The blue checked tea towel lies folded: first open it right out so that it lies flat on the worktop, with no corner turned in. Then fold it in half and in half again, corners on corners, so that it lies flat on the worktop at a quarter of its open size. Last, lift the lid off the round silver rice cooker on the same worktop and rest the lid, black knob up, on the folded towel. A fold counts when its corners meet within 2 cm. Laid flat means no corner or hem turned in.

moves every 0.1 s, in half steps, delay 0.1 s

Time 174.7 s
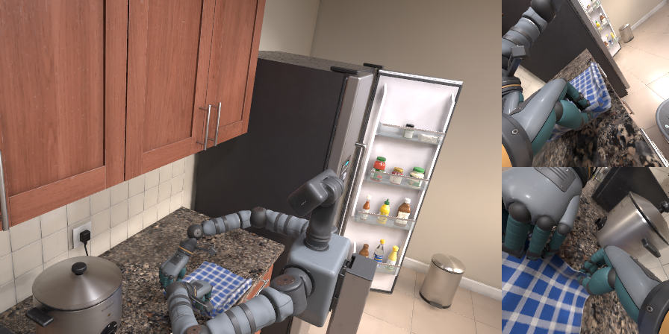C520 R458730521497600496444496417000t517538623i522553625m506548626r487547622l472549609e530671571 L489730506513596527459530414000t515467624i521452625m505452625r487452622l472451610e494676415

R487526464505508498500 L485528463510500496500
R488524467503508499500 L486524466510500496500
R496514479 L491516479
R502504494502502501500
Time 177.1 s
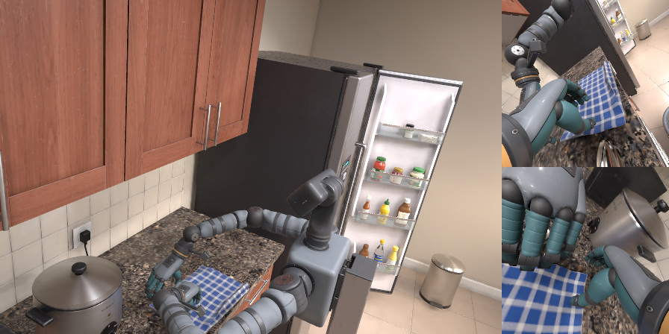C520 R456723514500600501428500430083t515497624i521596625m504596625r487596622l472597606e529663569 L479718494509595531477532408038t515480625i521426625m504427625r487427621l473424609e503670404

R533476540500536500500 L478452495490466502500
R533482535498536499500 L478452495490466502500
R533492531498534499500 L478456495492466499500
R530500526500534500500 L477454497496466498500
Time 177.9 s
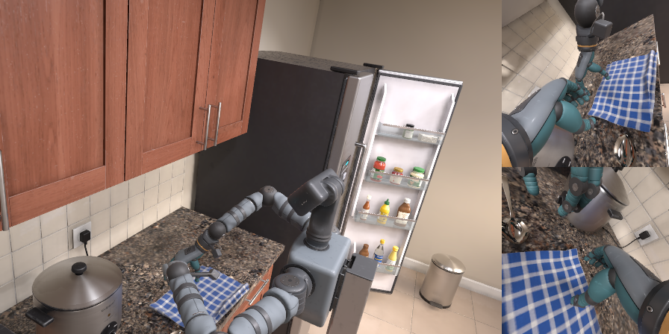C520 R469720527499600501403499476083t515497624i521596625m504596625r487596622l472597606e538650580 L467698492494598521526522406038t515480625i521426625m504427625r487427621l473424609e506663401

R528508520500536500500 L485468500498474499500
R528510520500536500500 L496484500
R526510520499534502500 L502494501500496500500
R526508520499534502500e500500500
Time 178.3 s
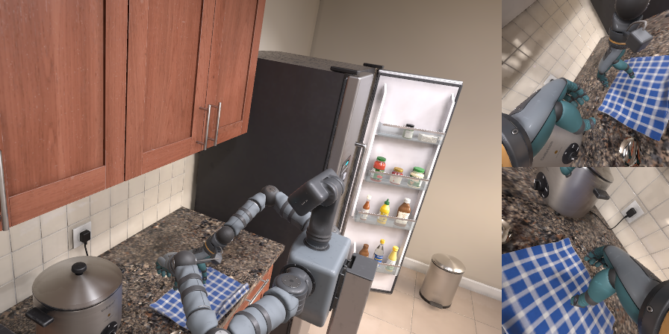C520 R474722531499600500400499499083t515497624i521596625m504596625r487596622l472597606e539651582 L464693492492598519540521411038t515480625i521426625m504427625r487427621l473424609e505662402

R528508520500534500500
R528508520500534500500
R528510520500534500500
R528510520500534500500 L504500502
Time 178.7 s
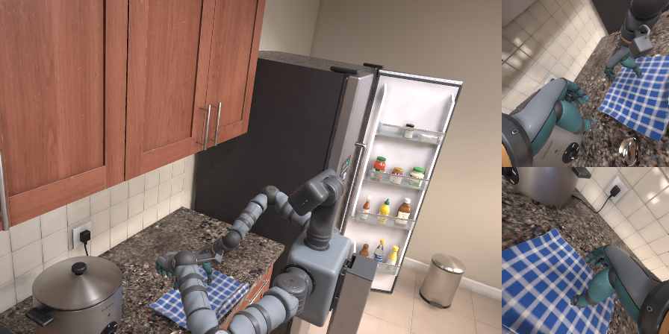C520 R479724536498600501403498525083t515497624i521596625m504596625r487596622l472597606e539651582 L464692492492598519541521411038t515480625i521426625m504427625r487427621l473424609e505662402

R522506516500526500500
R512502507500512500500
hold
hold
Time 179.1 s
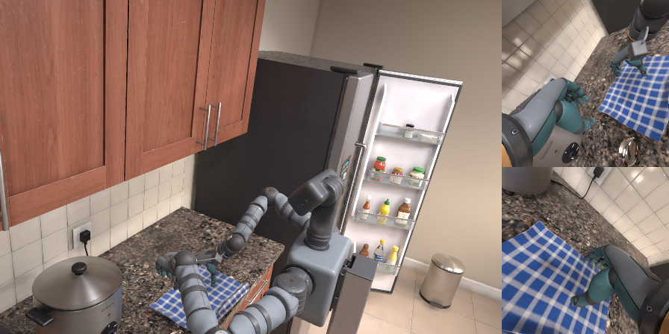C520 R483725539498600501410498543083t515497624i521596625m504596625r487596622l472597606e539653582 L464693492492598519540521411038t515480625i521426625m504427625r487427621l473424609e505662402

R502500501
hold
R503500503
R501500507 L504498506
hold
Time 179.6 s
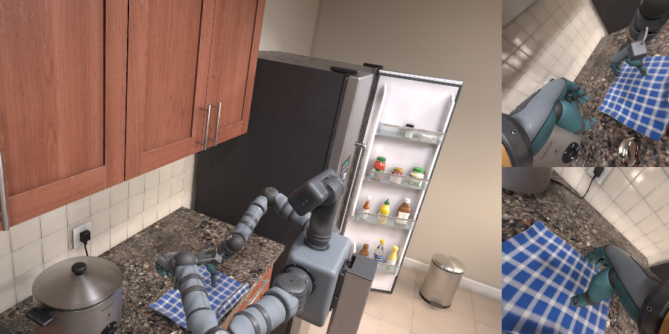C520 R483725539498600501410498543083t515497624i521596625m504596625r487596622l472597606e539653582 L464693492492598519541521411038t515480625i521426625m504427625r487427621l473424609e505662402

R501500503
hold
hold
R502504501 L504500502
R501528498
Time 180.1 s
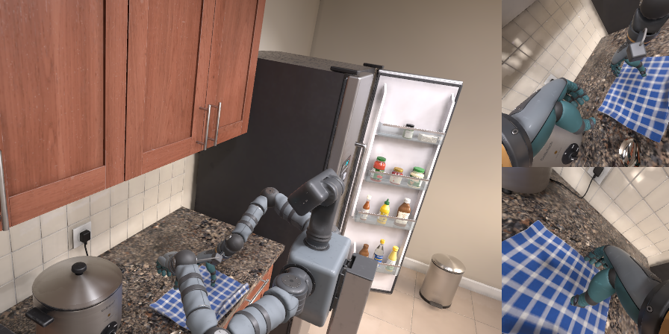C520 R482725539498600501410498543083t515497624i521596625m504596625r487596622l472597606e539653583 L464692492492598519540521411038t515480625i521426625m504427625r487427621l473424609e504662402

R498552495e484528487
R496554494
R498544495
R503532499
